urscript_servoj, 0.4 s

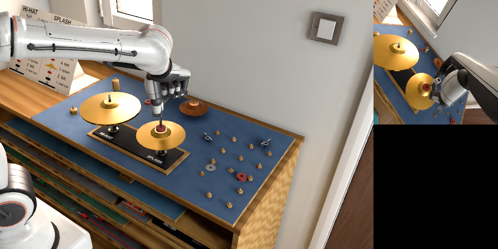R joints 29 -12 117 19 65 -85, 505 -104 188, 2 1 -100, 92 38 2, 2, tips 25 49 154, 26 83 156, 9 63 89, -14 60 80, -31 59 72. Torso joints 365. Base. Camera -180 -644 752, 68 45 -58, 56 -83 2
servoj([0.5000, -0.2176, 2.0376, 0.3237, 1.1262, -1.4751])
rq_move(250)
set_thumb([0.025, 0.049, 0.154])
set_index([0.026, 0.083, 0.156])
set_middle([0.009, 0.063, 0.089])
set_ring([-0.014, 0.060, 0.080])
set_little([-0.031, 0.059, 0.072])
set_torso([0.365])
set_base([0.000, 0.000, 0.0000])

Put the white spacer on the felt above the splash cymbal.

servoj([0.5009, -0.2129, 2.0536, 0.3390, 1.1065, -1.4848])
rq_move(255)
set_thumb([0.025, 0.054, 0.152])
set_index([0.027, 0.078, 0.154])
set_middle([0.009, 0.063, 0.090])
set_ring([-0.015, 0.060, 0.080])
set_base([0.000, 0.000, -0.0002])
